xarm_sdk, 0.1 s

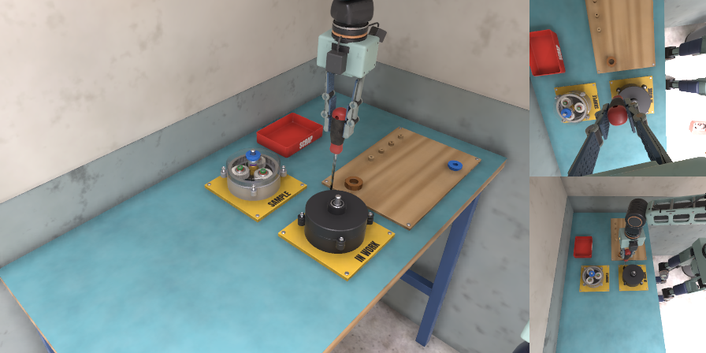R 548 32 1100, 1 0 -100, -99 -14 -1, 31. Base. Camera 83 720 1583, 56 -57 -60, -72 -70 -1
arm.set_servo_cartesian([547.8, 31.9, 1100.0, -179.4, 0.1, -81.7])
arm.set_gripper_position(189)
base.move(0.0, 0.0, 0.0)

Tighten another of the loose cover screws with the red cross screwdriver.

arm.set_servo_cartesian([548.8, 31.8, 1099.8, -179.5, 0.1, -52.9])
arm.set_gripper_position(0)
